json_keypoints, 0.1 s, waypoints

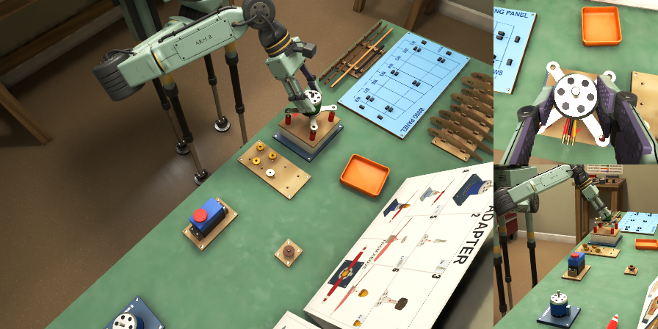R 667 57 998, 54 23 -81, 39 -92 0, 47. Camera 1095 -364 1648, -47 24 -85, 56 83 -8
{"arm": {"points": [602.0, 29.9, 1095.6, 653.5, 88.4, 998.4, 679.6, 26.5, 998.2]}}

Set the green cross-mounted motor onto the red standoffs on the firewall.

{"arm": {"points": [601.3, 28.8, 1089.5, 655.3, 82.7, 992.5, 677.2, 29.9, 992.3]}}
